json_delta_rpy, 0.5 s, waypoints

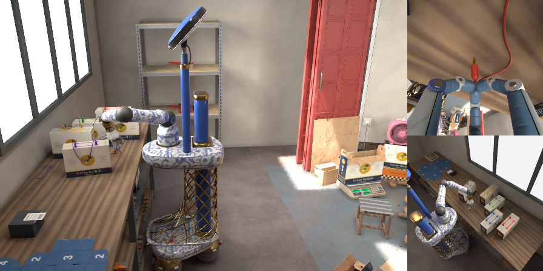R 408 -75 58, -20 -13 -97, 9 -99 11, 1, tips 0 -8 133, 8 6 133, -6 4 131. Base. Camera -29 2241 1039, -6 -93 -36, -100 7 -1

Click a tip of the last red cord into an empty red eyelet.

{"arm": {"position": {"x": 5.0, "y": -0.9, "z": 29.1}, "rotation": {"roll": 1.5, "pitch": -0.2, "yaw": 5.2}, "thumb": {"thumb_x": 0.0, "thumb_y": 3.2, "thumb_z": -2.2}, "index": {"index_x": -4.1, "index_y": -3.0, "index_z": -3.1}, "middle": {"middle_x": 1.5, "middle_y": -1.1, "middle_z": -1.3}}, "base": {"forward": -0.2, "left": 0.1, "turn_left": 0.0}}
